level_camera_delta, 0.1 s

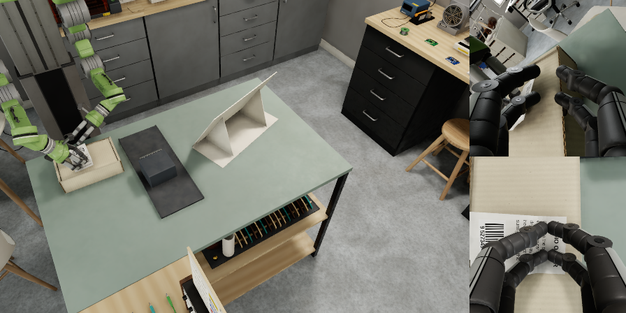R -615 1117 962, 46 85 26, 50 -1 -87, 0, tips 19 -6 146, 18 7 146, -18 6 145, -18 -7 145. L -668 1102 1071, -60 38 -71, -35 68 65, 17, tips 18 16 147, 18 -16 147, -18 -16 147, -18 17 147. Base. Camera 2075, 1 75 67, 100 -1 0

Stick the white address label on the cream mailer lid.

R499505500500500500500t500502498i500496498m500498499r500504499 L488491518500500500501t500500500i500501500m500501500r500500500 B500500500
